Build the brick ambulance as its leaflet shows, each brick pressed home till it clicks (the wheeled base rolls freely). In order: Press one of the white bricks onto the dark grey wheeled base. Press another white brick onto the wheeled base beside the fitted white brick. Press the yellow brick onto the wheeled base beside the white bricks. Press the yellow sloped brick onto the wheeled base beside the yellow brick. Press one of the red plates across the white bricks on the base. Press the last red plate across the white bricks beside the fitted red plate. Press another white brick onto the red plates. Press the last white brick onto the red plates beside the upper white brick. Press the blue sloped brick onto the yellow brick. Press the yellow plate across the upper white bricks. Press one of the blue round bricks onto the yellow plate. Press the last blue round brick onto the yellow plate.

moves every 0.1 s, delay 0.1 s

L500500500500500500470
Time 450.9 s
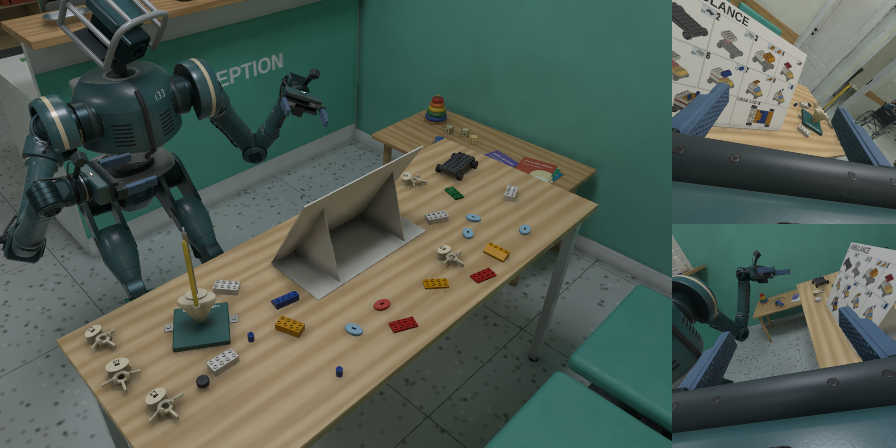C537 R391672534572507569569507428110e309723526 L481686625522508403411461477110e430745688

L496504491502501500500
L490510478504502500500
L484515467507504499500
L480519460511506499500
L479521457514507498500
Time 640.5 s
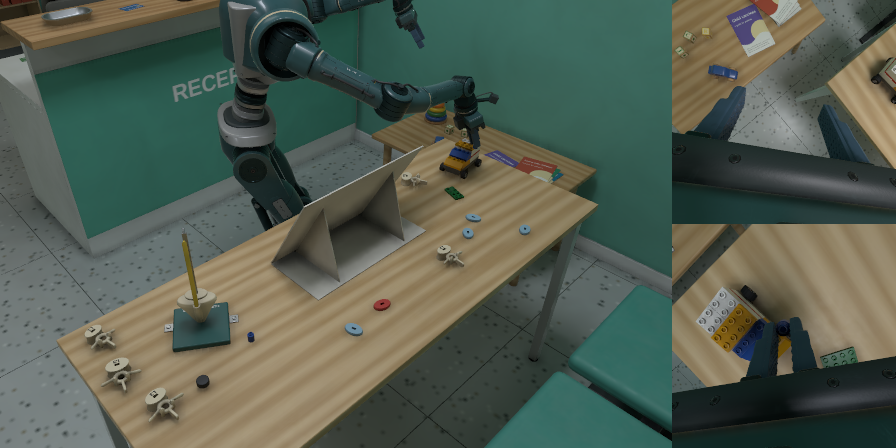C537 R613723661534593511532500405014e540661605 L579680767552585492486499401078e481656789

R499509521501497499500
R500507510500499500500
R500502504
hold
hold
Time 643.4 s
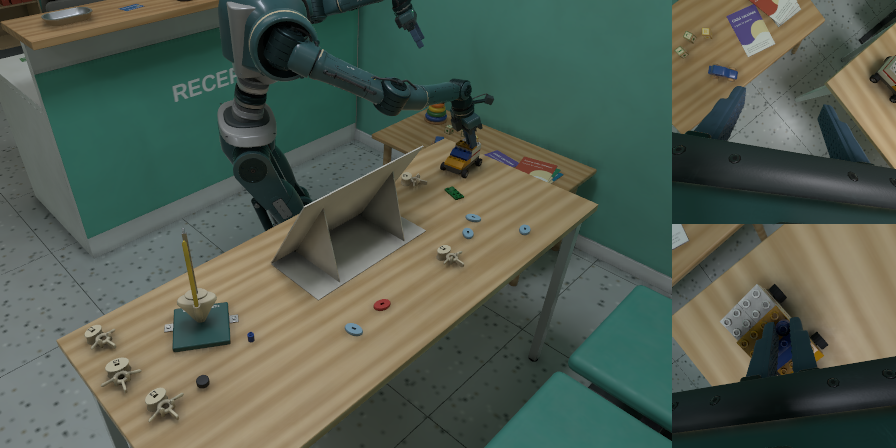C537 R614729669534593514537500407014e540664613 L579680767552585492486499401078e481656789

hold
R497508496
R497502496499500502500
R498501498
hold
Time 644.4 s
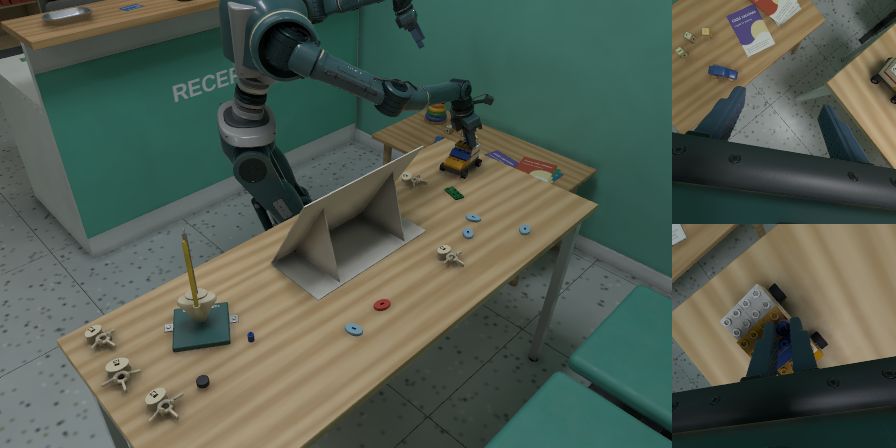C537 R613729668533593513537500407014e540663612 L579680767552585492486499401078e481656789

hold
hold
hold
hold
hold
R500486497500505500518
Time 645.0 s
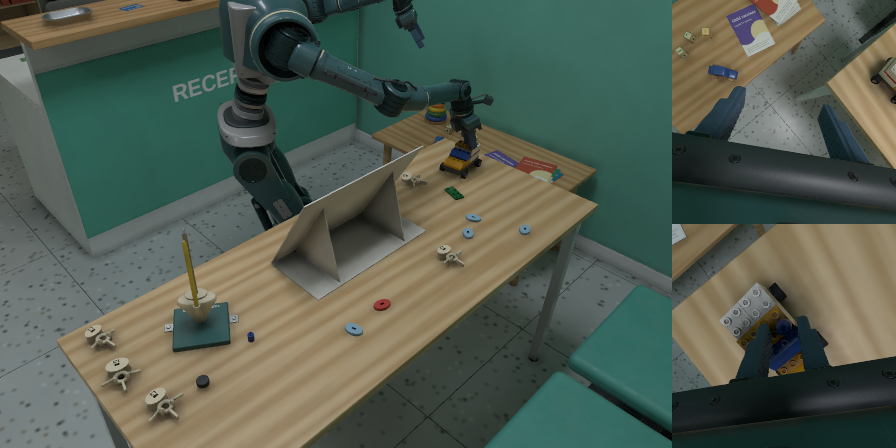C537 R613730668533593513537500407028e540664612 L579680767552585492486499401078e481656789

R498473492500510500500
R494468482500514501500
R490470473499517502500
R486472464499517502500
R483473458500515503500e495487460
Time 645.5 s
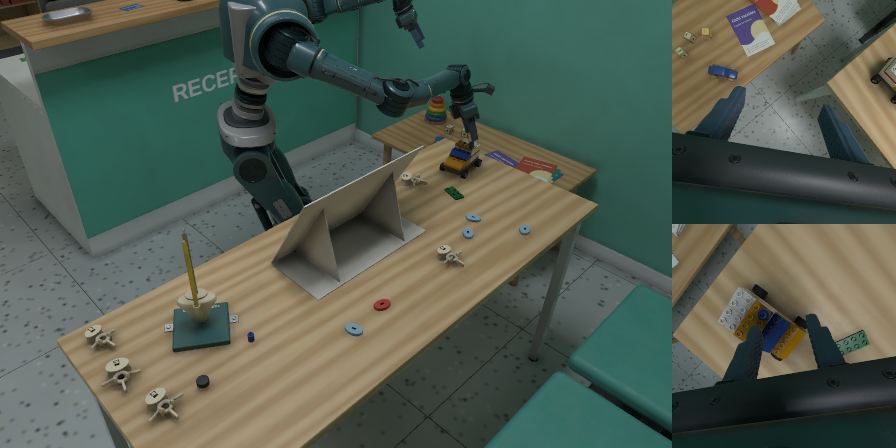C537 R608714656534594504511500401046e540658598 L579681767552585492486499401078e481656789

R481476455500514503500
R480478454500513503500
R480479454500512503500
R480480454500513503500
R479482454500513503500
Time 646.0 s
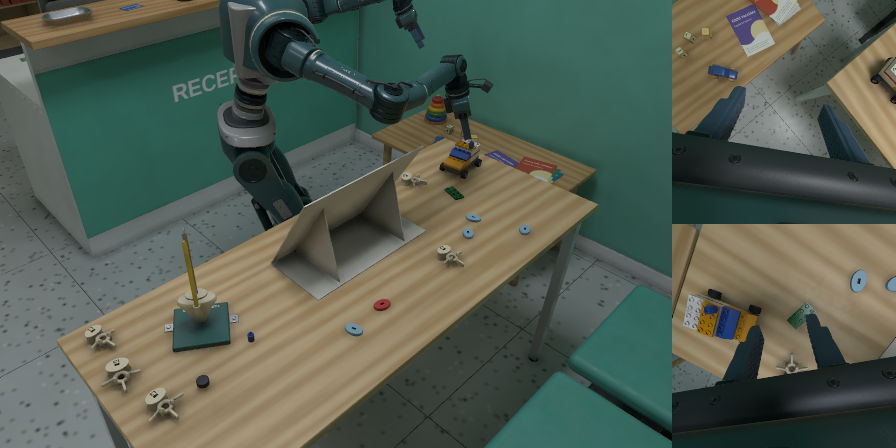C537 R598701631530595496486500401046e533652576 L579680767552585492486499401078e481656789

R478482453500513502500
R477483452500514501500
R478484453500515501500
R478484453500515501500
R476485452500516501500
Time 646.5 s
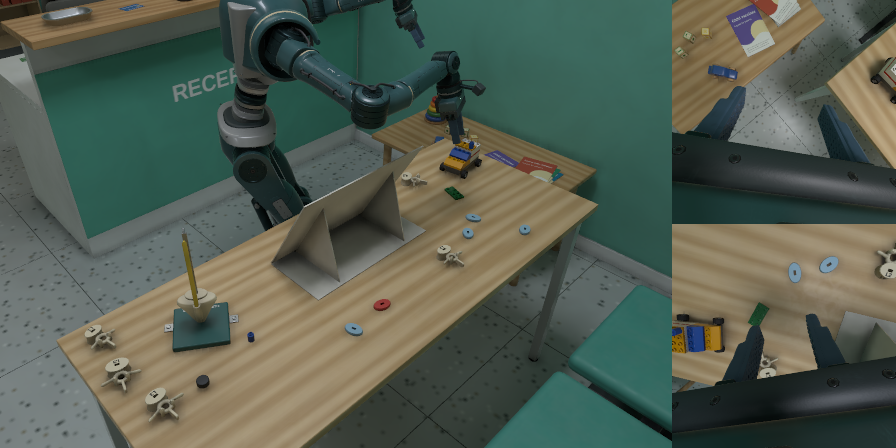C537 R586691605526596489460500409046e519645557 L579680767552585492486499401078e481656789

R475486453500516501500
R475488453500516500500
R474489454499517500500
R472490454499518500500
R471490455499518500500
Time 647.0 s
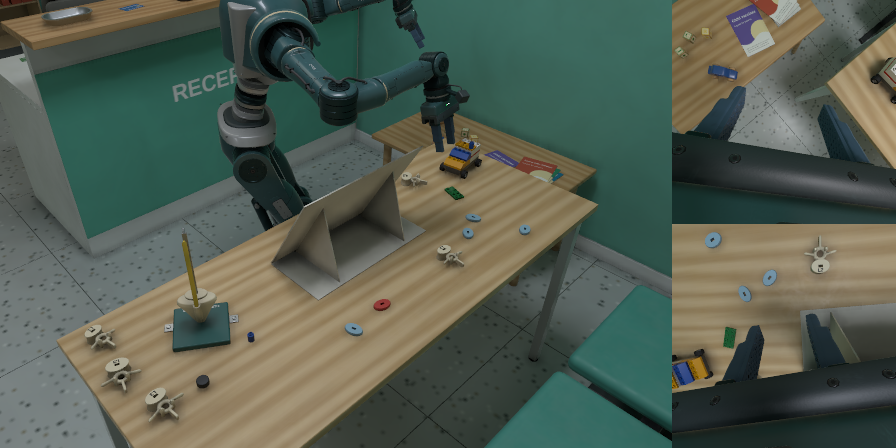C537 R571685578522596480432500427046e499635544 L579680767552585492486499401078e481656789

R470492455500517500500
R469494456500518500500
R467494457499518500500
R466496457499518500500e462481496
R468497461499517500500
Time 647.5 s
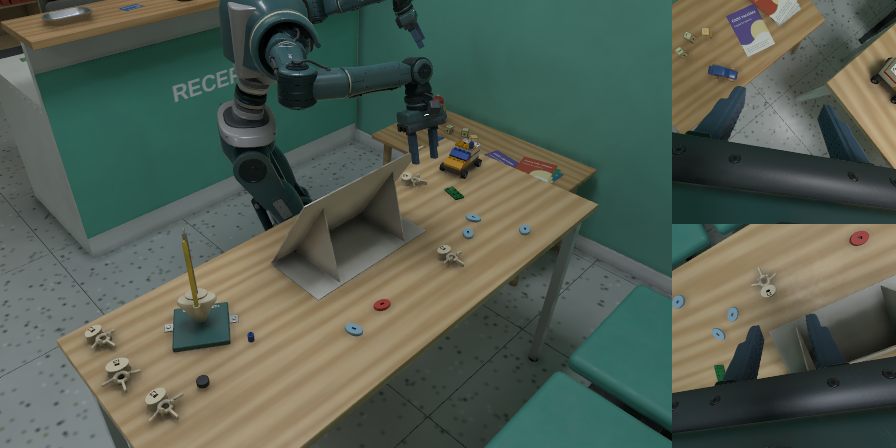C537 R554681554514595473411500454046e477623539 L579680767552585492486499401078e481656789

R480498476499510500500
R493500492
hold
hold
R484499483500508500500
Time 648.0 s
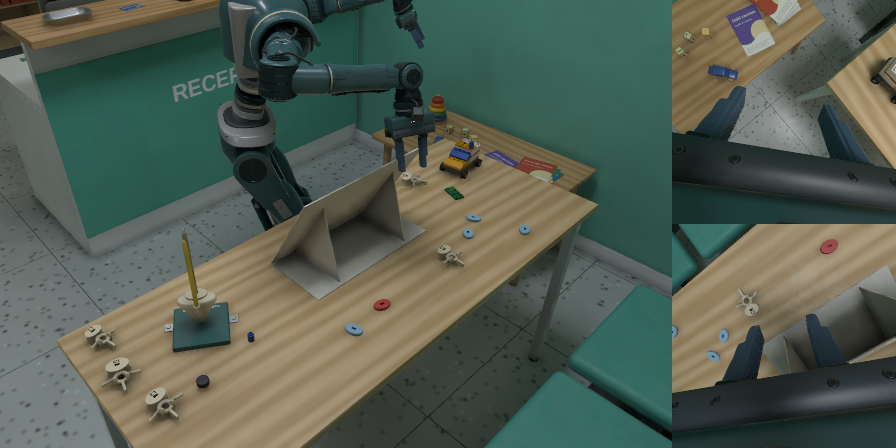C537 R548681548512595472407500462046e472620539 L579681767552585492486499401078e481656789

R467499465500516500500
R461500460500518500500
R461501461499517500500e467489506
R461502462499517500500
R460503463499518500500
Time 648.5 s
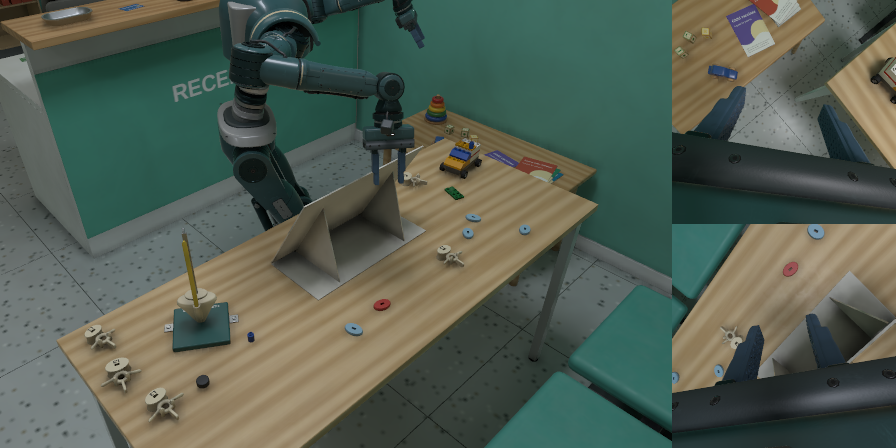C537 R529681527502595469400500493046e454613541 L579680767552585492486499401078e481656789

R459503464499517500500
R459504464499517500500
R459505465499517500500e480497508
R459506466500517500500e482500507
R458507467500516501500e485500506
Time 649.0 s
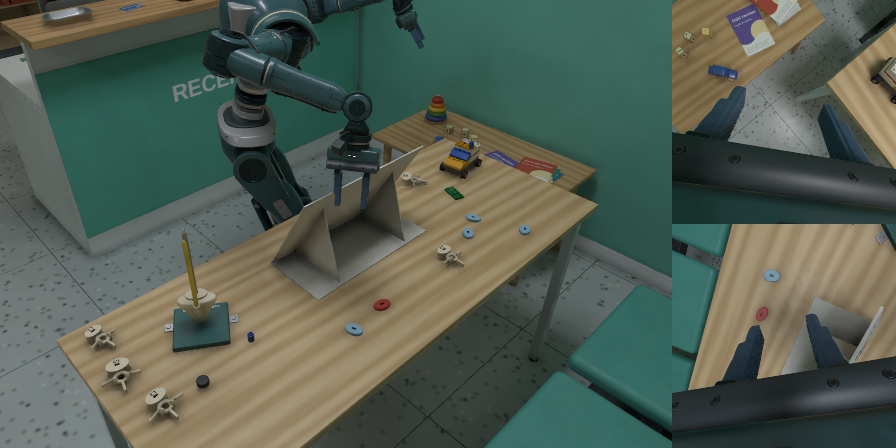C537 R506684507492595469404500527046e442610546 L579681767552585492486499401078e481656789

R456509468499516501500e488500505
R457511470498516500500e488502505
R456514473498515501500e489504504
R456520477499514501500
R459526482499513501500
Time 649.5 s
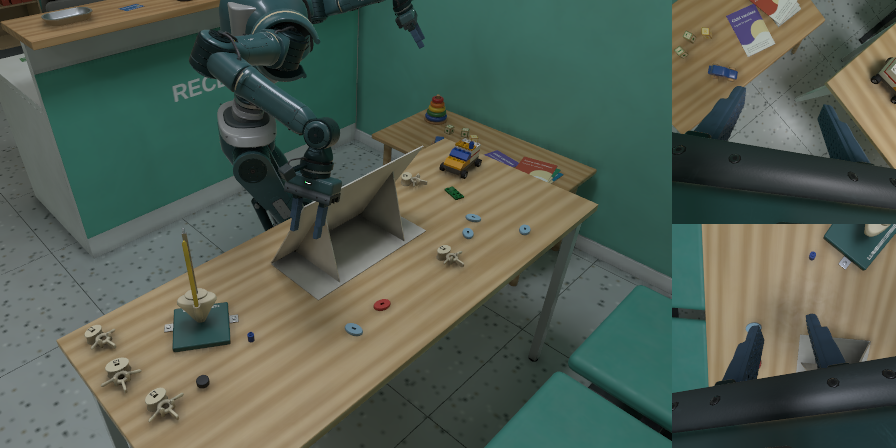C537 R482692491482594471416500554046e436612548 L579680767552585492486499401078e481656789

R463534487498512501500
R469541491498510501500e499518496
R475546491499509501500e504523493
R479548491500510501500e510525491
R481548490500509500500e512528491
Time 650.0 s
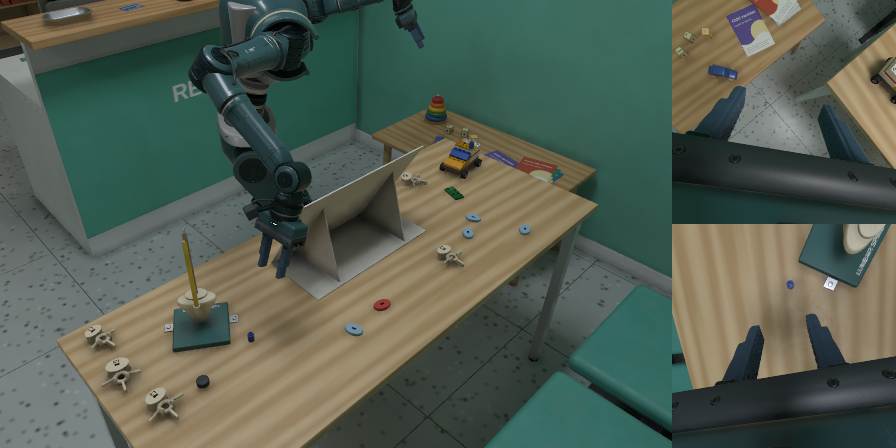C537 R465715485474593475429500570046e437622545 L579680767552585492486499401078e481656789

R483547490499507500500e512531492
R485543490499505500500
R488538491500504500500
R491531492
R493524494e504526501
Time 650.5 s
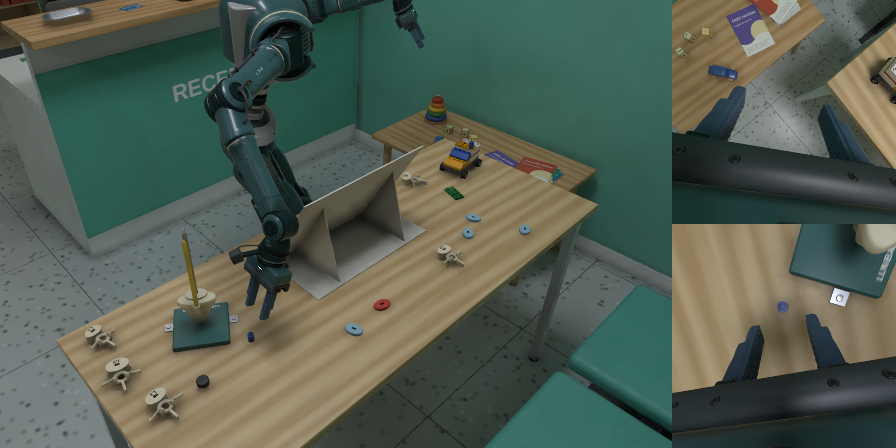C537 R457738479472593477436500577046e444639542 L579680767552585492486499401078e481656789

R496513497
hold
hold
R498511497499501500495e500516503
R495523494e502534506
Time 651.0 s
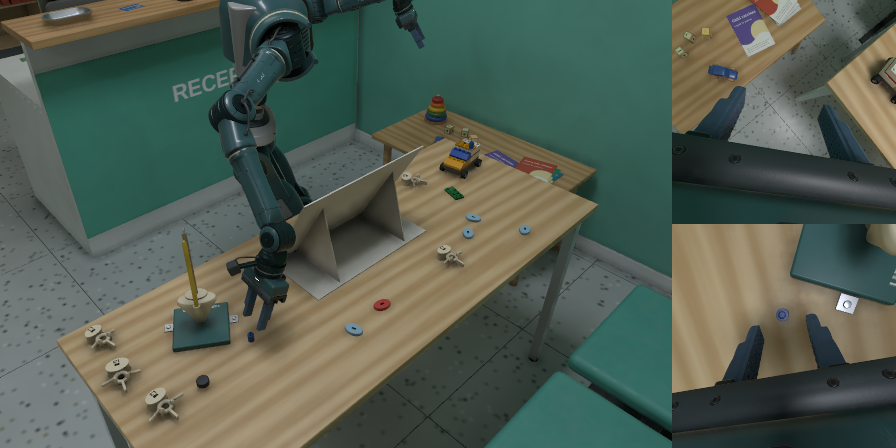C537 R456743478472593476436500577043e444646543 L579681767552585492486499401078e481656789

R495523495e503533507
R496517497e504524506
R498508499e503513502
Re500504501
hold
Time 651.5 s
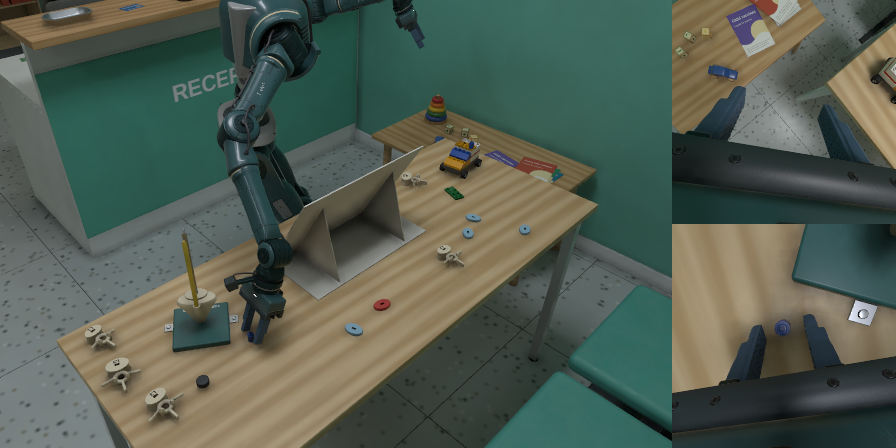C537 R454751476472593476436500577041e445657546 L579680767552585492486499401078e481656789

R500500500
R500500500500500500460
hold
hold
hold
hold
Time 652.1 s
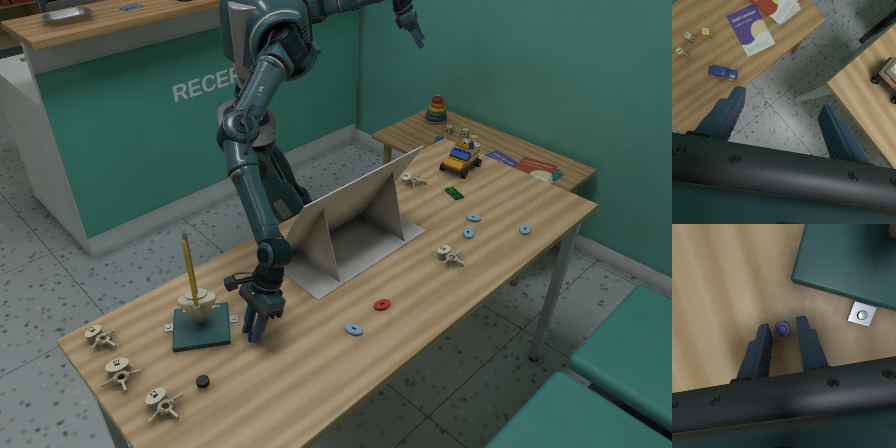C537 R454751476472593476436500577018e445657546 L579680767552585492486499401078e481656789

hold
hold
hold
R505485499500496500500e490492501
R511470498500491500500e483481500
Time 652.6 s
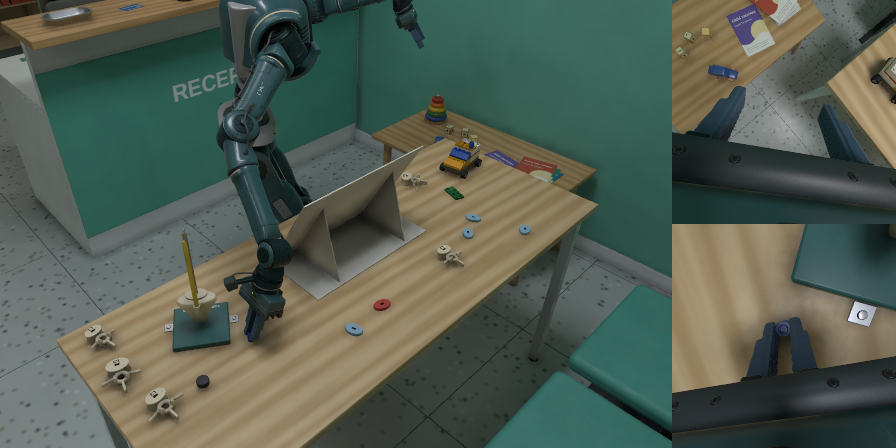C537 R455748476473593475434501575014e444655546 L579680767552585492486499401078e481656789

R521464498500490500500e489476497
R533464498501490500500e499477495
R542467498501491500500
R544471500501494500500
R546473503501495499500
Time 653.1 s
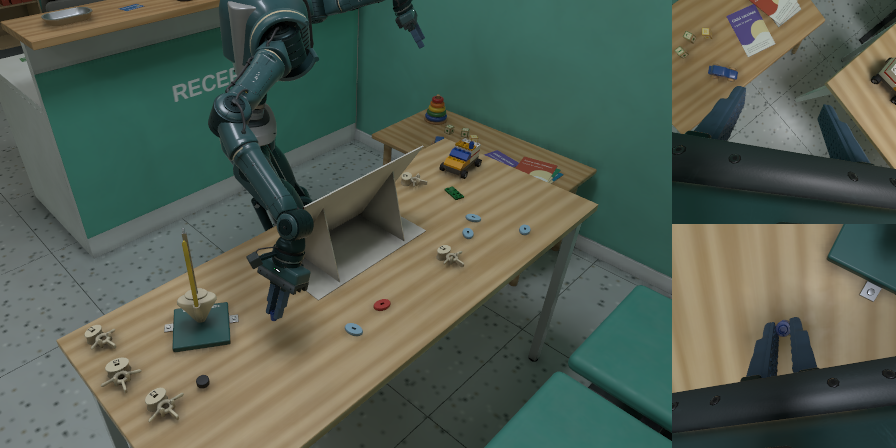C537 R474729476477593472422500563014e444643543 L579680767552585492486499401078e481656789

R547475506501494499500
R546477510500494500500
R547478515500493500500
R545481519501492499500
R545483523501491499500e511497497
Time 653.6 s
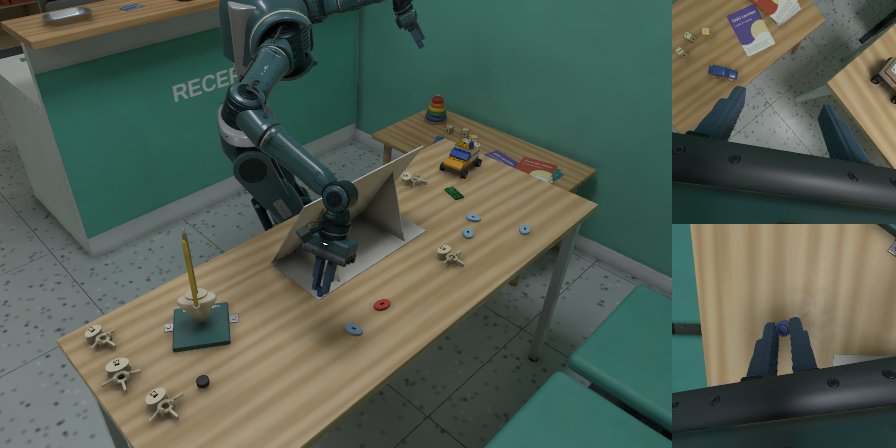C537 R499717483482594470415500552014e453636540 L579681767552585492486499401078e481656789

R544485527501489500500
R542486530501488500500
R539487532501488500500
R539489534501488499500e513499498
R538490536501488499500e515501498
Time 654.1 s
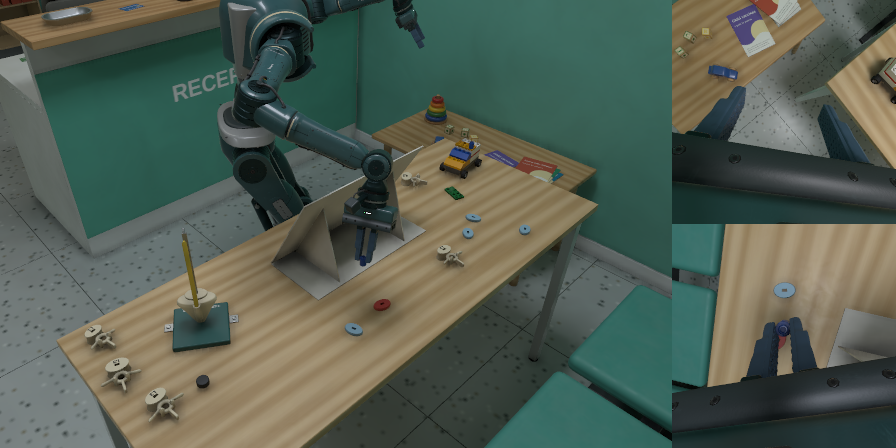C537 R522709500490594468405500532014e459635538 L579680767552585492486499401078e481657789

R537490537501487500500e518500498
R536491538501487500500e520498498
R536491539501487500500e521499499
R535491540500487500500e523501500
R536491540500488500500
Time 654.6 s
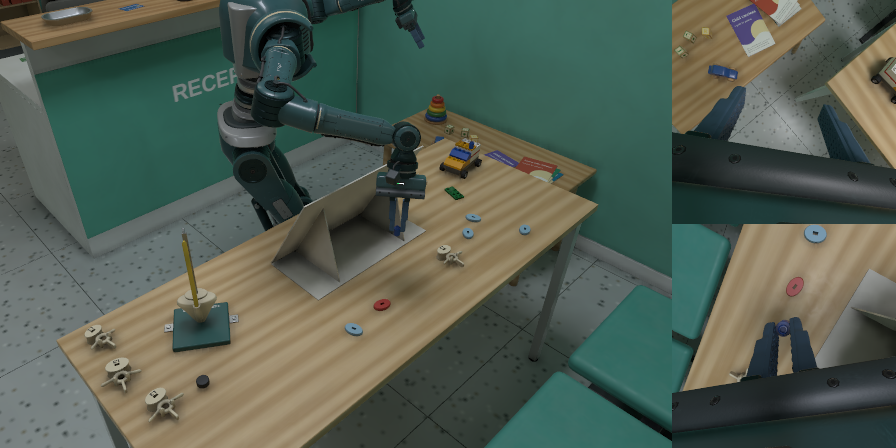C537 R542703522498594467400500507014e470635538 L579680767552585492486499401078e481656789

R534491540500488500500
R533491541500488500500
R534489541499488499500
R531490537499490500500
R519494524500494500500
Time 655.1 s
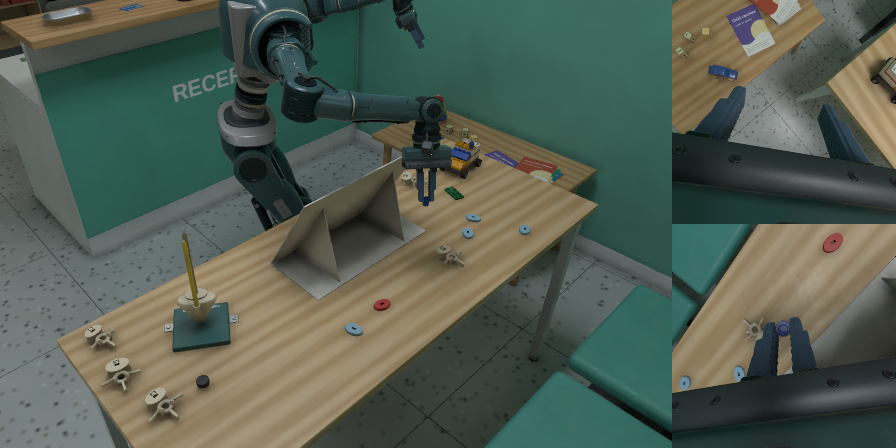C537 R561698544505594466401500485014e488632540 L579681767552585492486499401078e481656789

hold
hold
hold
R513496519499495500500
R527492538498491500500
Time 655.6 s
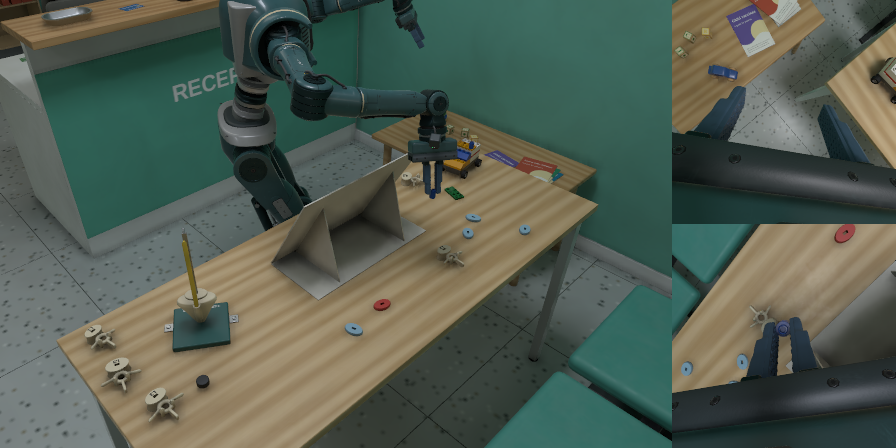C537 R564697549507594467402501481014e491632541 L579680767552585492486499401078e481656789

R530491546498489500500
R528493546498489499500
R525496547499489499500
R523499548499489499500
R521501550499489499500
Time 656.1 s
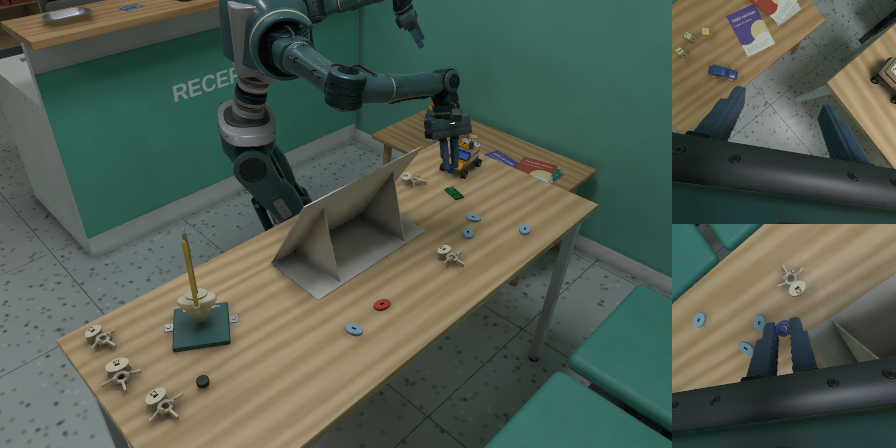C537 R579694575515593465408500461014e511630550 L579680767552585492486499401078e481656789

R519503551500488499500
R517505550500488500500e530497525 Le500500501
R516507550500488500500
R515508551500488500500
R514509552500487500500
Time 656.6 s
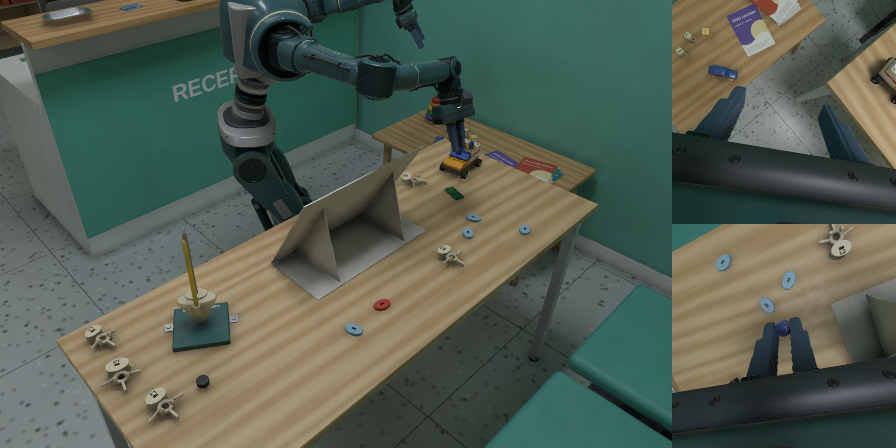C537 R588697604523592469420500441014e528630565 L579680767552585492486499401078e481656789

R513510552501487499500
R513511551501487499500
R512512551500487500500e521502535
R512512552500487500500
R511512551501486500500
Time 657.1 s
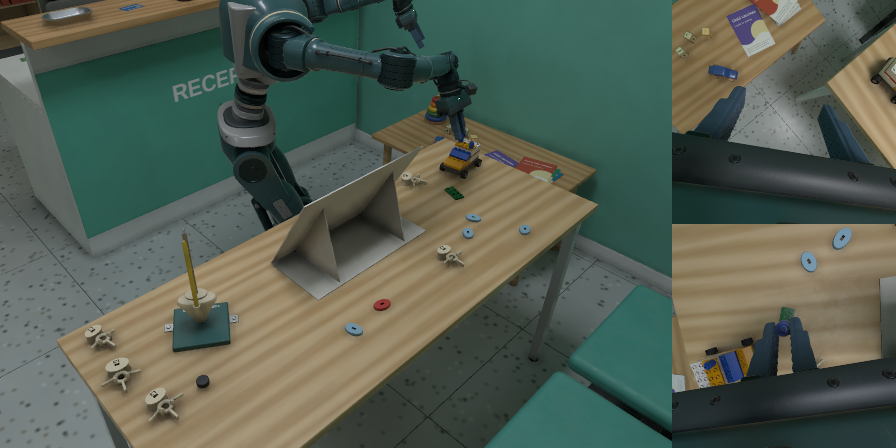C537 R595703633530592476437500422014e540632584 L579680767552585492486499401078e481656789

R510514551501486500500
R511515550500486500500
R511516551500485500500
R510518550501484500500
R509520547501483500500
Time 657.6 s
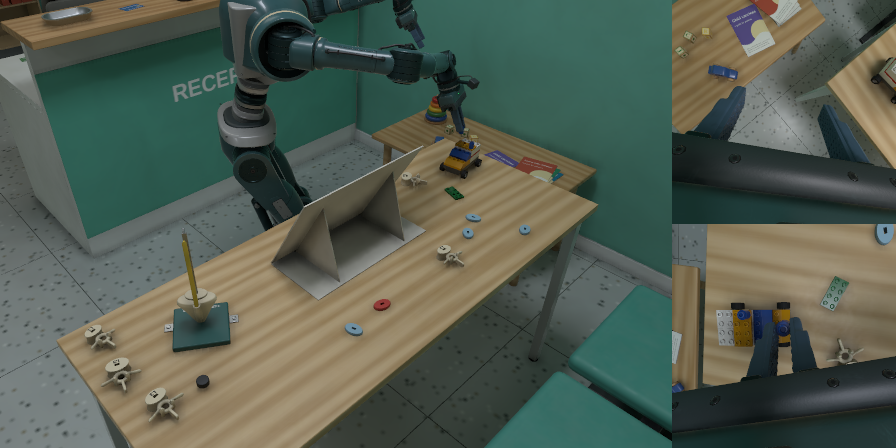C537 R601712661534593486461500408014e546639607 L579680767552585492486499401078e481656789

R507521538501484500500
R505523529500486500500
R504524517500489499500
R502522508501493499500
R501513502501496500500
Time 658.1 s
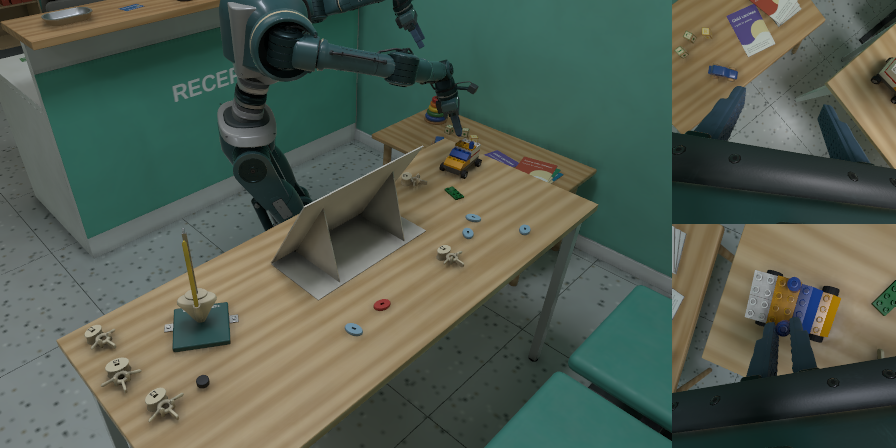C537 R603724675537593495484501401014e545647619 L579680767552585492486499401078e481656789

R500504500500499500500
hold
hold
R501505500500500501500
R501509500
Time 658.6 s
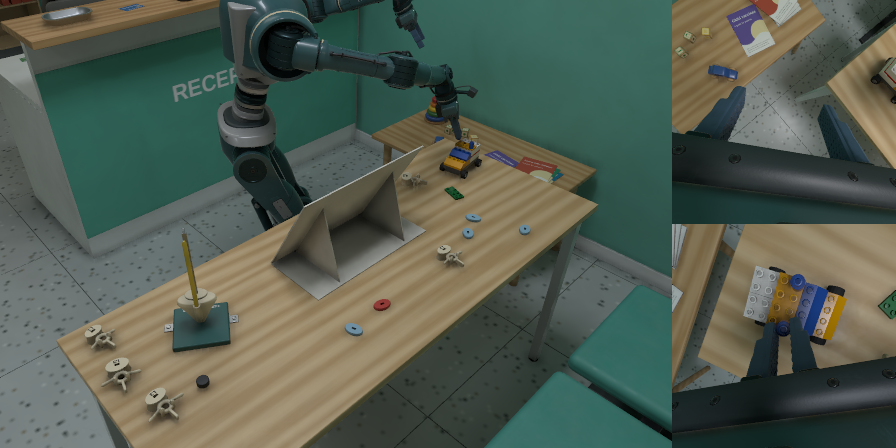C537 R603726676537593495485501401014e545648620 L579680767552585492486499401078e481656789

R500509500500499501500
R500507500
R500504500
R500502500
hold
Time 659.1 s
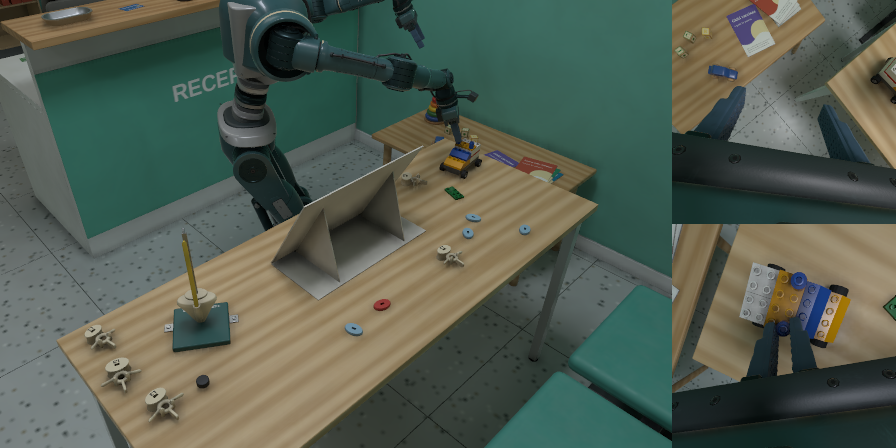C537 R604729676536593495486501401014e544650621 L579680767552585492486499401078e481656789

hold
R500505500
R500508500500501501500
R500510500
R500512499499500502500
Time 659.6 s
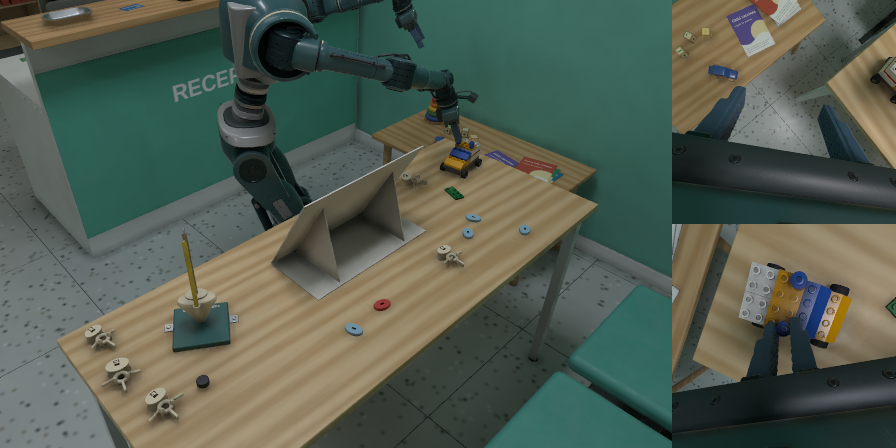C537 R604730676536593495485501401014e544651622 L579680767552585492486499401078e481656789

R499513498
R498513497500500502500
hold
hold
hold
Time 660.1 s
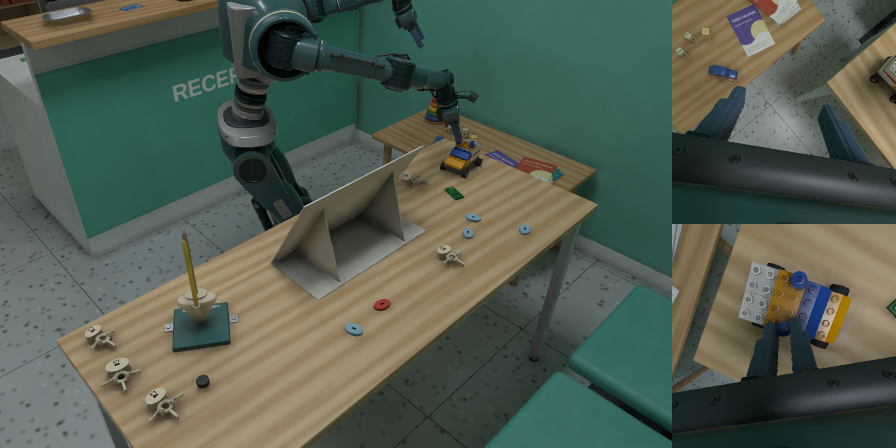C537 R604730676536593495486500401014e544651622 L579680767552585492486499401078e481656789

R498515497
R498517497
R498518496
hold
hold
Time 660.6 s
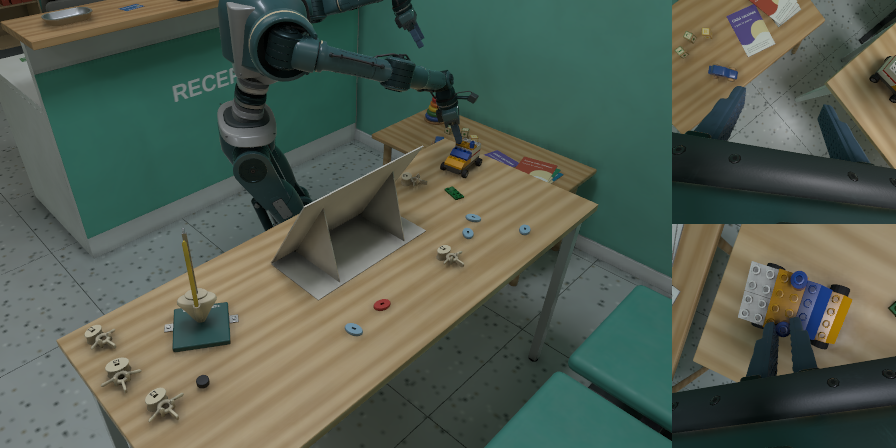C537 R604730677537593495486501401014e544652623 L579680767552585492486499401078e481656789

hold
hold
R498508497
R498502497
R498501498500500501500
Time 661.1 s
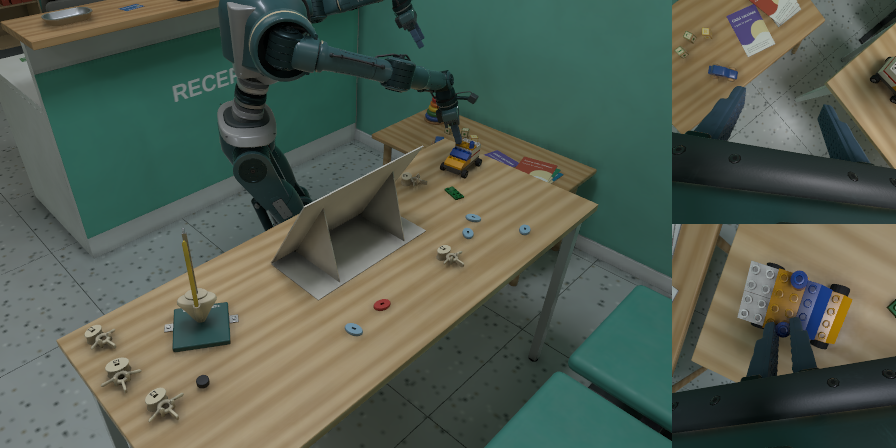C537 R604731676535593495486500401014e544651622 L579681767552585492486499401078e481656789

hold
hold
hold
hold
hold
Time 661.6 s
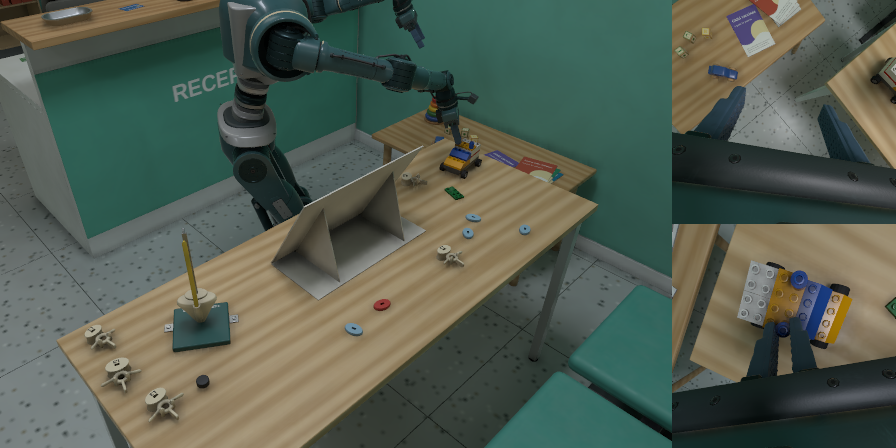C537 R604731676535593495486500401014e544651621 L579680767552585492486499401078e481656789

hold
hold
R500501500500500500514
hold
hold
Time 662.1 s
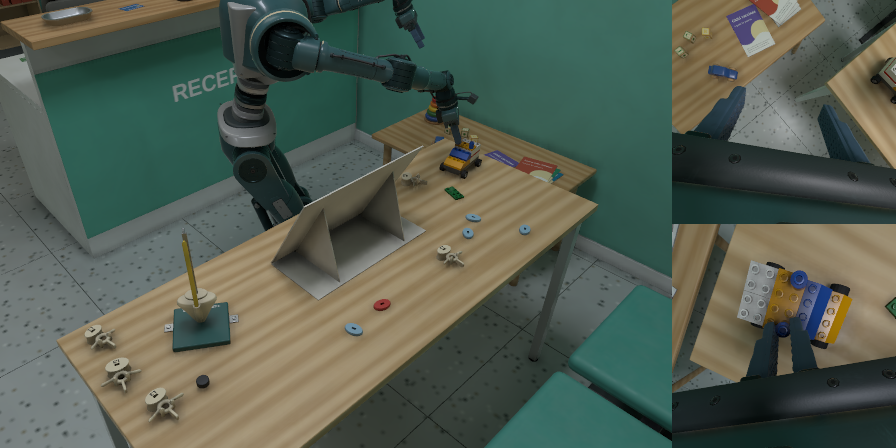C537 R603731676535593495486500401024e544651621 L579680767552585492486499401078e481656789

hold
hold
hold
R500488500
R500475500
R501467500
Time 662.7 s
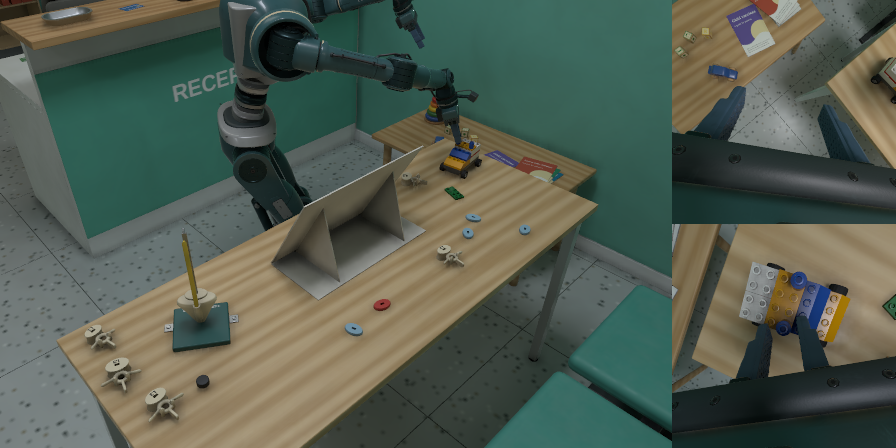C537 R604725676535593495486500401028e545648620 L579680767552585492486499401078e481656789

R501466500e504478493
R500467501
R500471500
R500476500
R500481500
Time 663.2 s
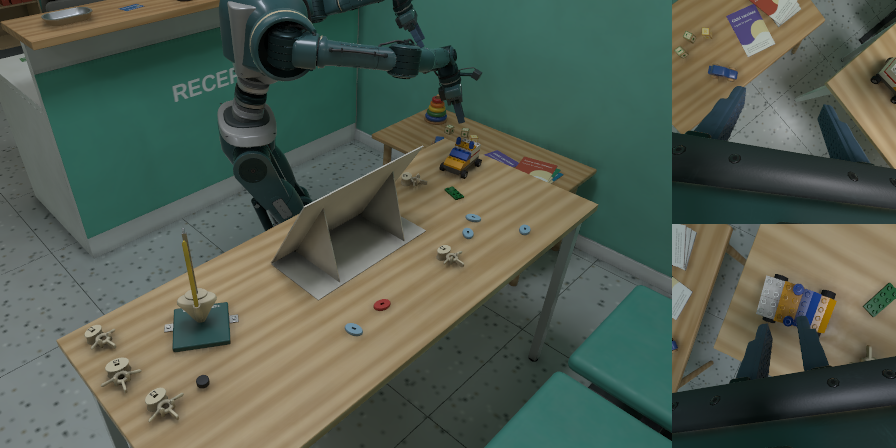C537 R604708676535593495486500401028e547638616 L579680767552585492486499401078e481656789

R500490500
hold
hold
R500500500
hold
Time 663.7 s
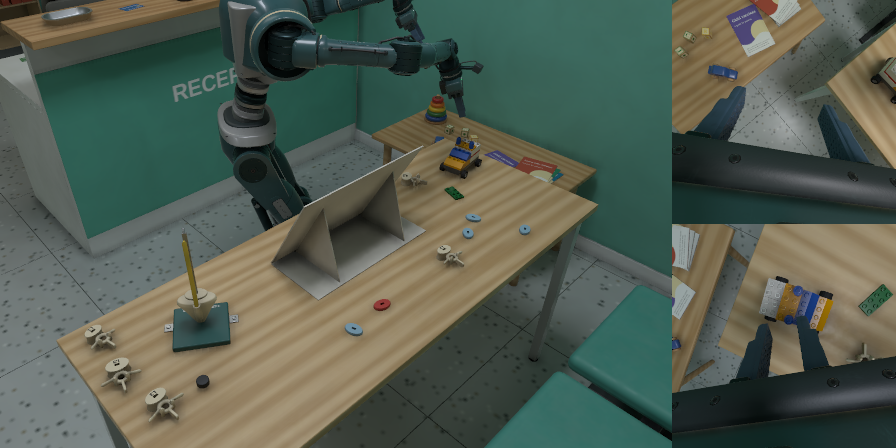C537 R604706676535593495486500401028e547637616 L579680767552585492486499401078e481656789

hold
hold
hold
hold
hold
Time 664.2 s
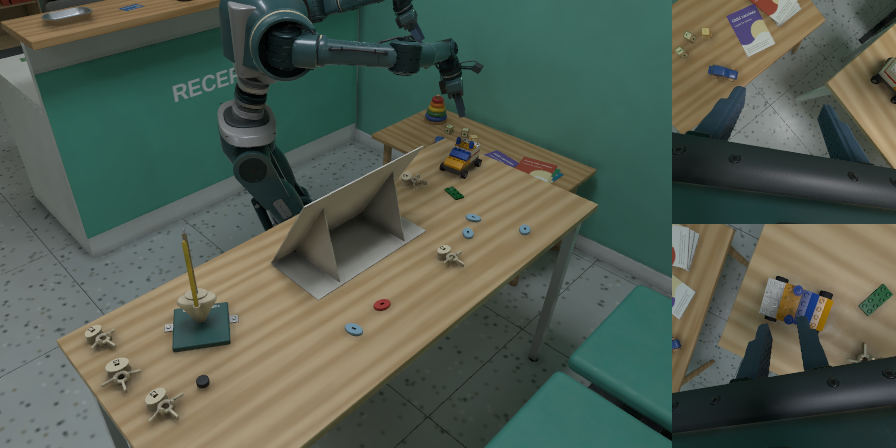C537 R604706676535593495486500401028e547637616 L579680767552585492486499401078e481656789

done
